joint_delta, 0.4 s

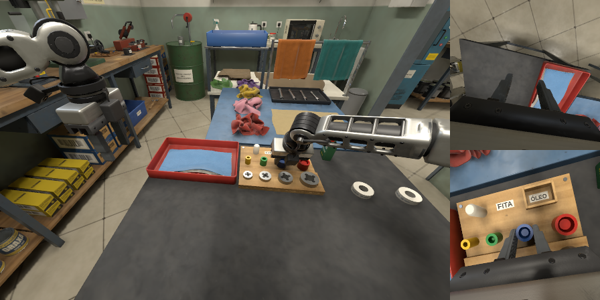R joints 88 40 -104 92 -116 63 67, 563 -201 32, 42 -4 -91, -11 -99 0, 31. L joints 103 54 -90 102 100 -99 -48, 437 253 193, 0 -1 -100, 99 -10 0, 50. Torso joints 374. Base. Head 0 39. Camera 126 0 438, 78 0 -63, 0 -100 0

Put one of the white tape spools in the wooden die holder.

R503501502502503504499513 E501500
